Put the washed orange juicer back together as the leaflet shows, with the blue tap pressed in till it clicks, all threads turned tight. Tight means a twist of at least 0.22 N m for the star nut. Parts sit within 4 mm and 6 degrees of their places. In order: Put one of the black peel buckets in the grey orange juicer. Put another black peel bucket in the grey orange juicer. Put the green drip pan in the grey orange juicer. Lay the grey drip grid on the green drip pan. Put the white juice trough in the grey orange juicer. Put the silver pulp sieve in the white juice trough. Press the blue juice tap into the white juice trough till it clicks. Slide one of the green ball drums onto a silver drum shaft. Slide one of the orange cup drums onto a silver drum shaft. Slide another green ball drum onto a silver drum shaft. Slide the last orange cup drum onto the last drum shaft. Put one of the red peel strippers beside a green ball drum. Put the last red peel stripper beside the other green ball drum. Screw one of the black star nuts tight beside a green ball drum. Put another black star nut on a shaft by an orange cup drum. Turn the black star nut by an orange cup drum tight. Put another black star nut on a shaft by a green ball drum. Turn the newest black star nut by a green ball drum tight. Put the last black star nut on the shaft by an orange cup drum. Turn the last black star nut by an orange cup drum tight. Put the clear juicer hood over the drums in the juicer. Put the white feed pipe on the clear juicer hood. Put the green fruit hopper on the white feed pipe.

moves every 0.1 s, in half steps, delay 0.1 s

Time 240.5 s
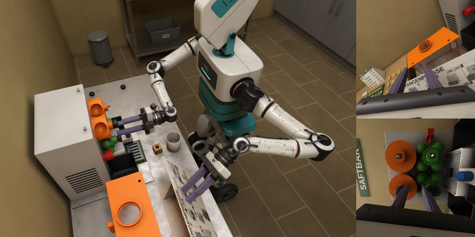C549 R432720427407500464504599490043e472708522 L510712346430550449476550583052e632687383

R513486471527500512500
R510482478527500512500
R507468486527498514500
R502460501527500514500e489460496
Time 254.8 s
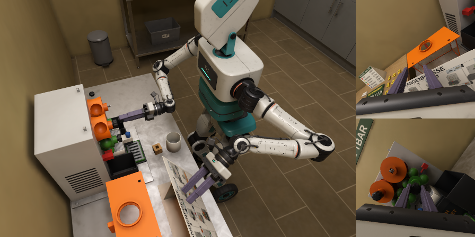C549 R428734456407500464486592536034e477729555 L510712346430550449476550583052e632687383

R481498493
R483498494
R486500493
R487500495
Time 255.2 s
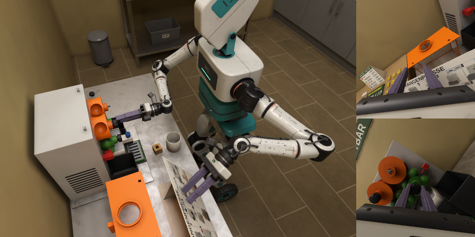C549 R424734455407500463486592536034e476728553 L510712346430550449476550583052e632687383

hold
hold
hold
R491500496
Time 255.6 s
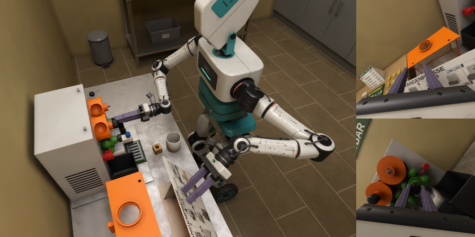C549 R423734454407500463486592536034e476728553 L510712346430550449476550583052e632687383

R481500493493500497500
R485500494459500485500
R490498498422500469500e521526501
R490498498405500462500e528532500
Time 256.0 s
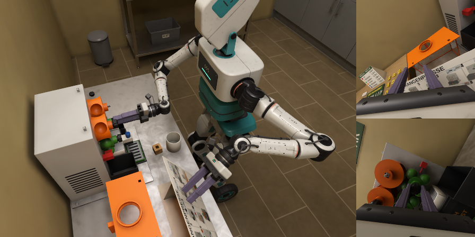C549 R422734454407500463498600507034e479731553 L510712346430550449476550583052e632687383

R490498498401500461500e532536499
R490498498400500460500e534536496
R490498498407500463500e532532495
R490498498443500476500
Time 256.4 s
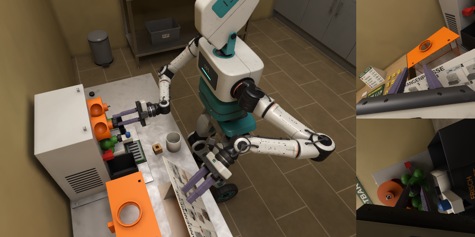C549 R422734454407500463524576440034e486739553 L510712346430550449476550583052e632687383

R490498498479500492500
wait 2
R494498498
R496498499500500500511
R498500499
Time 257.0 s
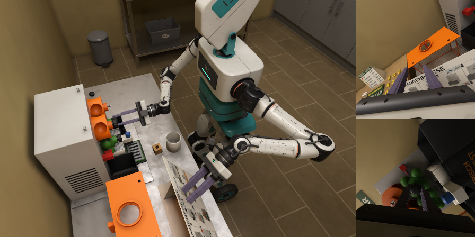C549 R422734454407500463526569433034e487740553 L510712346430550449476550583052e632687383

hold
R498500499
R501496498502500501500
R503482493511500504500
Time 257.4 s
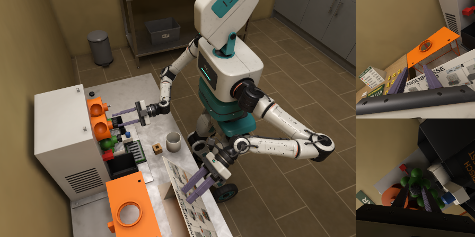C549 R422734454407500463526570433045e487740553 L510712346430550449476550583052e632687383

R502468488522500508500
R502464490526500510500
R500458496526500512500
R495456509527502514500
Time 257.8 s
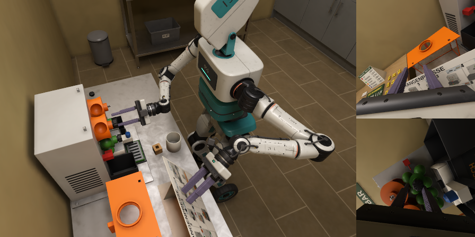C549 R423728450407501462523581446046e484736550 L510712345430550449476550583052e633687383

R490468520527502512500
R489486524528502511500e478476519
R488498527528502511500
R486512533530502511500
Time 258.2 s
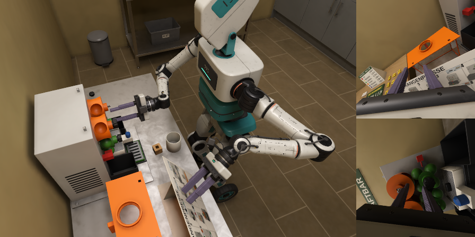C549 R422721452407500462516590460044e480733552 L510712346430550449476550583052e632687383

R486520533530502511500
R488522526528502511500
R490526520529502509500
R493536512531502509500
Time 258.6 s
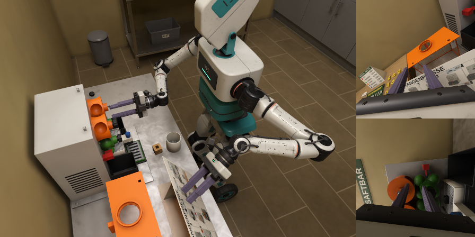C549 R419722459407498463505598481043e478729559 L510712346430550449476550583052e632687383

R499544497531500509500
R504540482529498509500
R510530474527500508500
R514522463527498508500e494494466
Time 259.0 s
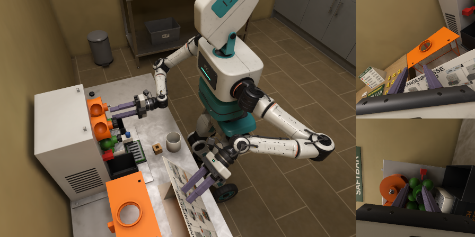C549 R419729460406499465498600504045e477729558 L510712346430550449476550583052e632687383

R518510451526496510500
R519502454526498512500
R519500456526498512500
R517494461526498512500
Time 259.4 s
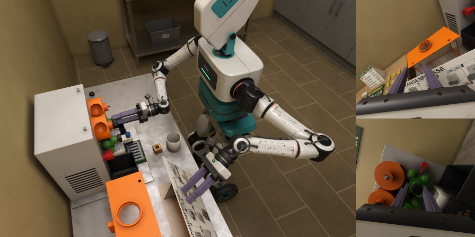C549 R422733452406500465491596525046e477728549 L510712346430550449476550583052e632687383

R516480463526496512500
R513468471526498512500
R507460486525500514500
R501470503527500512500
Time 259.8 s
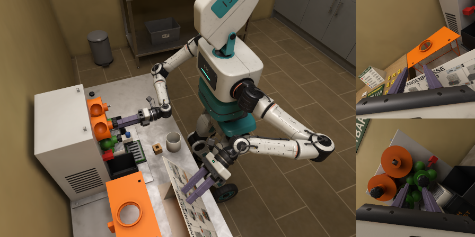C549 R425730444407501463484589543045e475725543 L510712346430550449476550583052e633687383

R496472518527502512500e480472507
R489480528529504513500
R489490530530502511500
R489494528528502511500
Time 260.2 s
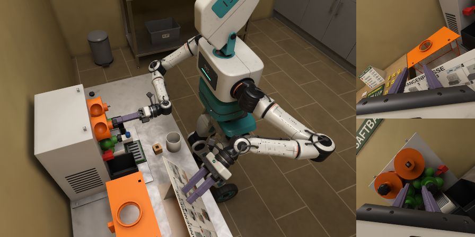C549 R424724446407499463475576560044e471719545 L510712346430550449476550583052e632687383

R488498532529504509500
R489512530529502509500
R489526530529502509500
R492536521529502509500
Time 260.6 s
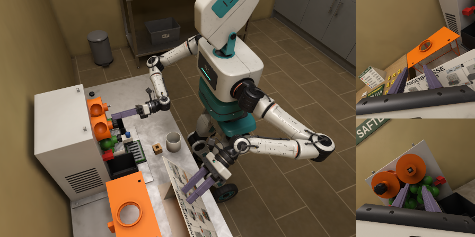C549 R422723451407499463470561574044e469716550 L510712346430550449476550583052e632687383

R496542511529502509500
R501550498529500509500
R507550488528498506500
R505532491516498504500
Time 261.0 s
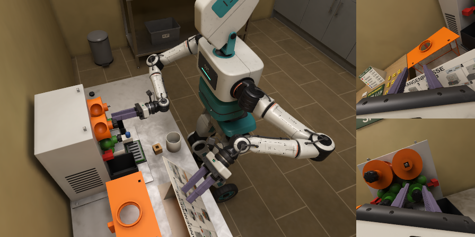C549 R421730453407499464467541585045e469716549 L510712346430550449476550583052e632687383

R501516503e499496504
R500510506
hold
hold
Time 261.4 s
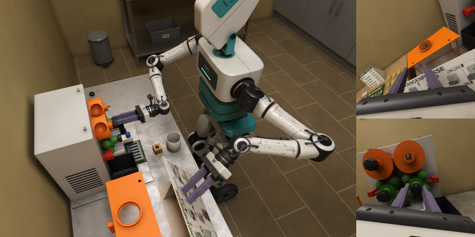C549 R421733453407499464466536587045e469716549 L510712346430550449476550583052e632686383

R500502500501500498484
hold
hold
hold
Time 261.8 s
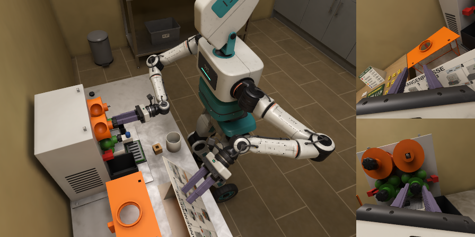C549 R421734453407500464466537587039e469716550 L510712346430550449476550583052e632686383

hold
hold
R500500500500500500492
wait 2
R500500500461500485500
R500500500421500471500
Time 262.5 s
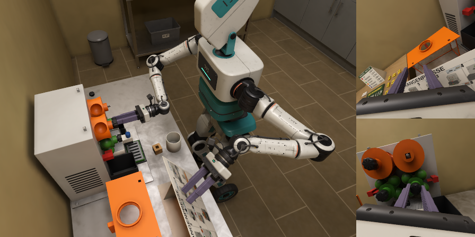C549 R421734453407500463467540585036e469716550 L510712346430550449476550583052e632686383

R500500500408500466500e524542511
R500500500408500466500
R500500500409500464500
R500500500409500464500e528538506
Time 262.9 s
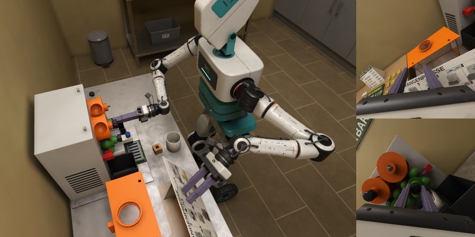C549 R421734453407500463488595530036e476727553 L510712346430550449476550583052e632687383

R500500500408500466500
R500500500407500463500
R500500500405500462500e533536502
R500500500522500508500
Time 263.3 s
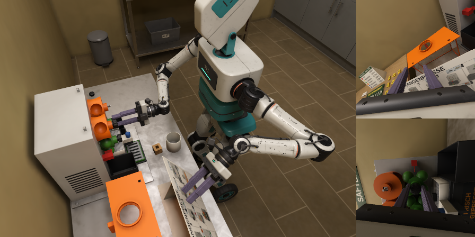C549 R421734454407500463514592464037e482735553 L510712346430550449476550583052e632687383

hold
hold
R499500502502500501500
hold
R499500502496500499500
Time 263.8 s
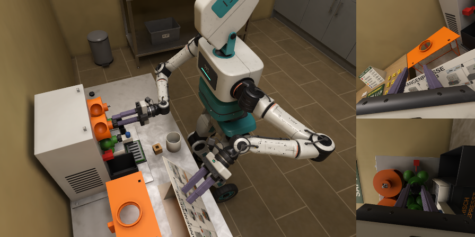C549 R421734453407500463504599490036e480732553 L510712346430550449476550583052e632686383

R499500502483500494500
R499500502472500489500
R499500502478500492500
hold
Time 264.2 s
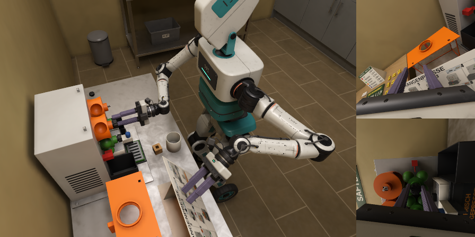C549 R421734454407500463508598480037e481733553 L510712346430550449476550583052e632686383

hold
R501500498494500498514 L487496523511490498500
R504500501 L474494548524480494500
R526500512500500500500 L466498573533474491500
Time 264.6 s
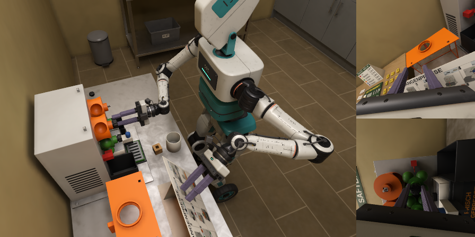C549 R421734454407500463509597478040e481734554 L507711351434556449470543585052e626685377

R548500525506498500500e504506523 L471504594538468491500
R549496533516492491500e494490545 L479510607541464488500
R540494541528486483500e482472559 L484514611544464486500
R536486552539480476500 L487518615545462487500
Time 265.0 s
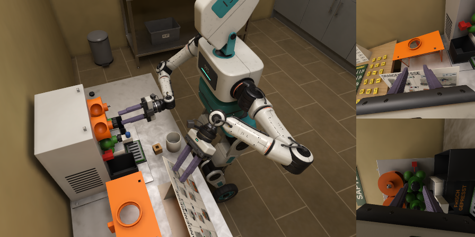C549 R431733460410510458516598491050e480732563 L502713373452575455451520585052e597678364

R540482560545474472500 L491520616545462489500
R542482565547472471500 L491520616545462489500e386462502
R541482567549472471500 L491520616545464487500
R541482569550474470500 L491518610541466488500
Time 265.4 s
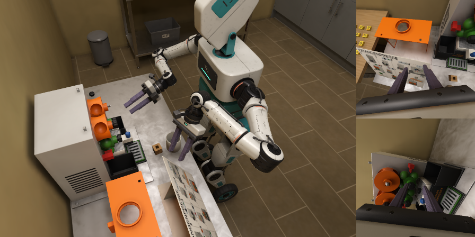C549 R440729474425544451534590529050e474716578 L500717399470591472430499571052e571670364

R542482571550474470500 L491516599538470491500
R543480574548472469500 L491512580531474492500
R544480576548472469500 L492510561524480494500
R545482579548474469500 L493506542516488497500
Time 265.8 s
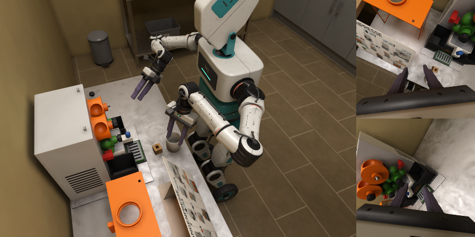C549 R449725490447575460542564565050e471699587 L498720417481597489417490554052e558669367

R546482577548474469500 L497502526511492500500
R543482574547474473500e491444501 L500502513
R541484569541476475500e495438502 L499502502503500499500
R533488559534482477500e498446506
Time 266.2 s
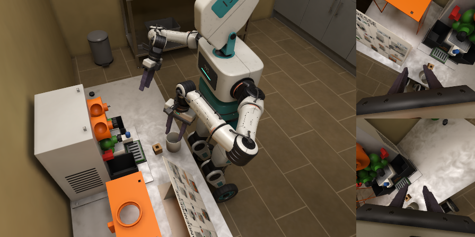C549 R459722506470593481537530588050e469686588 L498721420482598493415488551052e556669367

R527492547528486483500e497458501
R519494530519490488500e500470500 L500500500e500500500
R510496519511494493500e500480500 Le502496501
R505500510506498496500e500492500
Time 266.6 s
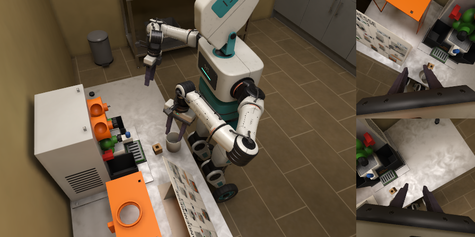C549 R463720514480598493531513594050e469679589 L498721420482598493415488551052e556669367

R501500503e500496500
hold
hold
hold
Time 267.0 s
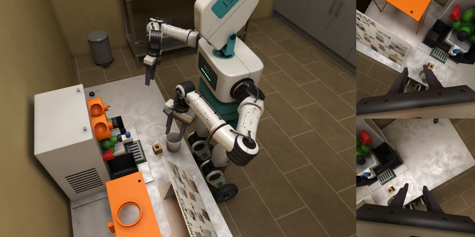C549 R463720514481598494531511594050e469679589 L498721420482598493415488551052e556669367

B494500495
B483500486
B470501475
L503496503 B459501466
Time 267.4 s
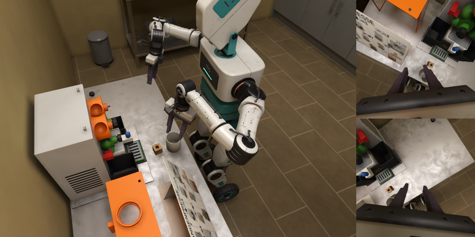C549 R470720521481598495535511593050e479679595 L501721425482598494417488554052e557669370

R503498503 L501498503 B450502459
B443502454
B439503450
B437503448
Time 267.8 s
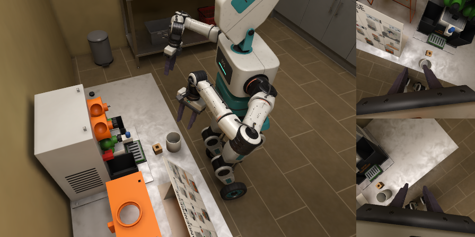C549 R493720539481598497546511588050e506679609 L512721441481598496424488564052e561669378

L500500500 B437503447
B440503450
B445503454
B452502460
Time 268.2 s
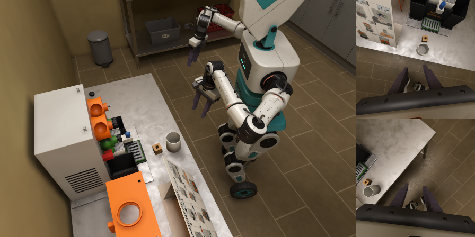C549 R530720560480598500560512579050e560679628 L532720460481598499436488576052e570669391

B462501468
B473501477
R496502498 L498502498 B484500487
L498502496
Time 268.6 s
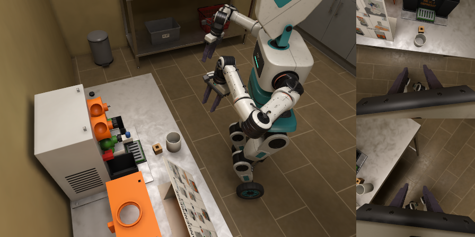C549 R547720567480598502566512574050e582679633 L542720467480598501442488581052e574669395

hold
hold
hold
hold
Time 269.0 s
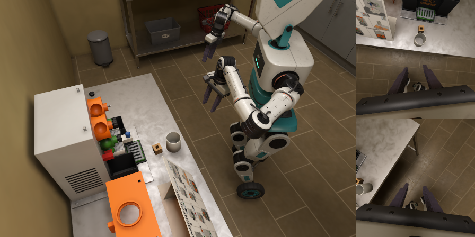C549 R546720567481598502566511574050e582679633 L541721467481598501442488580052e574669395

hold
hold
B502500499
B509500494
B520500486
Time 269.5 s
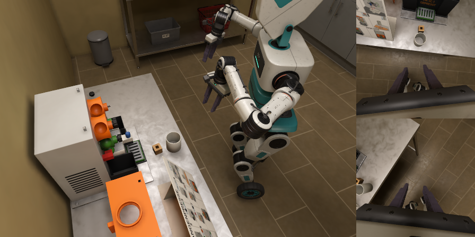C549 R546720567480598502566512574050e581679633 L541720467480598501442488581052e572669395

B532499477
B542499470
R498502502 B551498464
L498500502 B557498460
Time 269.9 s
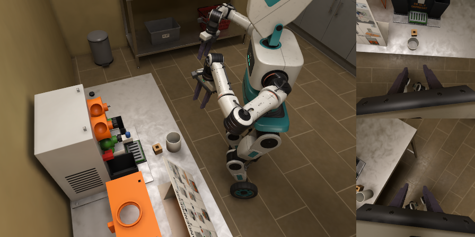C549 R536720575480598504572512569050e575679639 L522720476480598503448488585052e545669403

B562498456
B564498454
B564497454
B562497456
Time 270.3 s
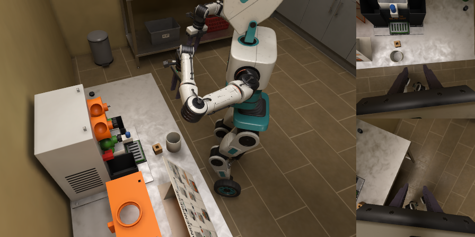C549 R518720592481598506580512558050e565679651 L491721496481598505460488591052e503669421

B558497459
B552498463
B544499468
B534499475
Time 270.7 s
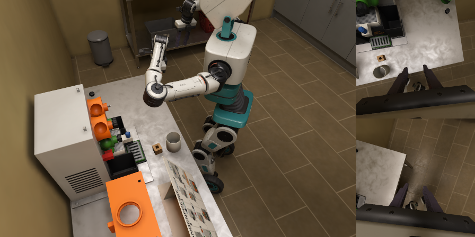C549 R504720609482598508587511548050e559679661 L466721517482598507472488595052e470669440

B523499484
L503498497 B511500492
hold
R501498497
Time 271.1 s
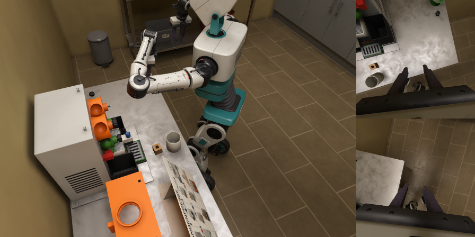C549 R499721616483598509589511544050e557679664 L457721525483598508476488596052e461669446

hold
hold
hold
hold
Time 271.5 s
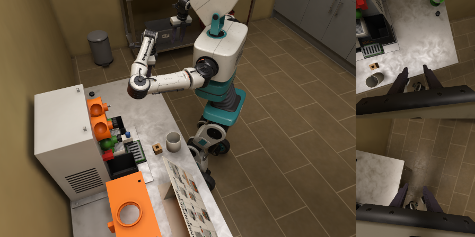C549 R500720616483598509589511545050e557679664 L458720524482598508476488596052e462669446

B500500501
B502500506
B506500516
B511500528
B515501539
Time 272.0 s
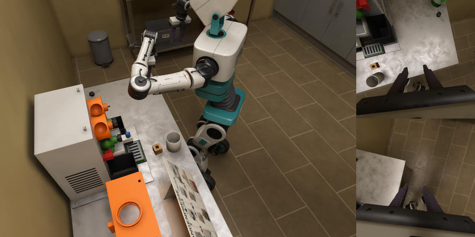C549 R496720614482598509587512547050e549679664 L457720522482598507473488595052e464669442

R497500499 L499500498 B519501548
B522501557
L499500498 B524501564
B526502570
